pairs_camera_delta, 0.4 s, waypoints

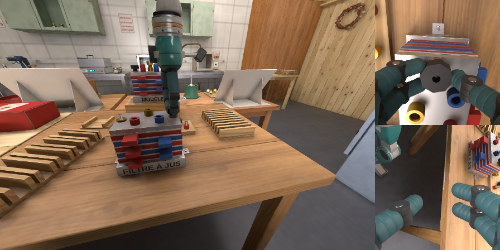R 285 -12 -38, -69 50 53, -28 -86 43, 30, tips 0 -24 145, 12 23 147, -12 23 146. L -38 -47 320, 1 89 45, 22 44 -87, 23, tips 0 21 145, 12 -21 146, -12 -19 146. Base. Head 28 27. Camera 253, 0 -89 -45

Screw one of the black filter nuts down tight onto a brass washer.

R: position x=+0 y=+0 z=+0 grip=+1 thumb thumb_x=+0 thumb_y=+0 thumb_z=+0 index index_x=+0 index_y=+0 index_z=+0 middle middle_x=+0 middle_y=+0 middle_z=+0 | L: position x=-2 y=+0 z=+1 rotation rx=+0.2 ry=+46.8 rz=+23.9 grip=-15 thumb thumb_x=+0 thumb_y=-19 thumb_z=-8 index index_x=+0 index_y=+12 index_z=-4 middle middle_x=+0 middle_y=+12 middle_z=-4 | head pan=-0.1 tilt=-0.2
